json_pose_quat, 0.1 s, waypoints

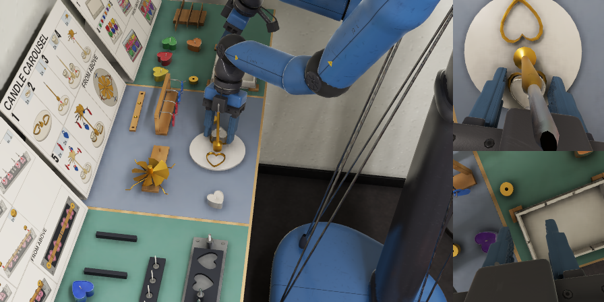R 439 -284 953, 38 -8 -92, -19 -98 0, 40. L 422 -35 848, 9 30 -95, 96 -27 0, 50. Base. Camera 296 1131 1954, 6 -71 -70, -99 -12 3
{"right": {"position": [0.439, -0.284, 0.953], "rotation": [0.020, 0.975, -0.094, 0.198], "gripper": 0.040}, "left": {"position": [0.422, -0.035, 0.848], "rotation": [0.095, -0.787, -0.596, -0.127], "gripper": 0.050}, "base": [0.000, 0.000, 0.000]}

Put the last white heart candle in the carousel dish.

{"right": {"position": [0.439, -0.284, 0.954], "rotation": [0.020, 0.976, -0.089, 0.199]}, "left": {"position": [0.421, -0.036, 0.853], "rotation": [0.094, -0.785, -0.600, -0.121]}, "base": [0.001, 0.000, 0.001]}
